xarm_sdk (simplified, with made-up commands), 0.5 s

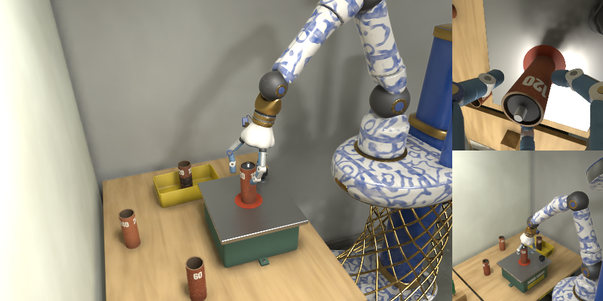R 523 -1 967, 30 1 -95, -83 50 -26, 63, tips 0 -39 147, 34 20 146, -35 20 147. Base. Camera 878 802 1551, -30 -81 -50, -93 37 -4
arm.set_servo_cartesian([522.5, -0.9, 967.0, -164.9, 9.0, -118.9])
arm.set_gripper_position(377)
arm.move_thumb(0.0, -39.4, 146.9)
arm.move_index(34.1, 19.9, 146.3)
arm.move_middle(-34.6, 19.5, 146.7)
base.move(0.0, 0.0, 0.0)

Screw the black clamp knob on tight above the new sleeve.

arm.set_servo_cartesian([522.9, -0.7, 1000.2, -164.9, 9.0, -118.9])
arm.set_gripper_position(375)
arm.move_thumb(0.0, -39.4, 147.0)
arm.move_index(33.9, 19.9, 146.4)
arm.move_middle(-34.6, 19.3, 146.8)
